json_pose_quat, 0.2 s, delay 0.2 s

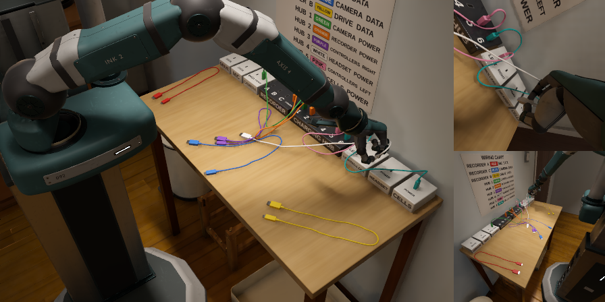R 387 645 110, 42 2 -91, -5 100 -1, 1, tips 18 36 106, 18 59 108, 7 46 62. Base. Camera 859 -64 897, -63 38 -68, 55 83 -5
{"arm": {"position": [0.387, 0.645, 0.110], "rotation": [0.215, -0.027, 0.976, 0.003], "gripper": 0.001, "thumb": [0.018, 0.036, 0.106], "index": [0.018, 0.059, 0.108], "middle": [0.007, 0.046, 0.062]}, "base": [0.000, 0.000, 0.000]}

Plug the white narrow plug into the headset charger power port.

{"arm": {"position": [0.407, 0.711, 0.080], "rotation": [0.216, -0.034, 0.976, 0.007], "gripper": 0.000, "thumb": [0.020, 0.053, 0.096], "index": [0.022, 0.044, 0.099], "middle": [0.006, 0.045, 0.062]}}
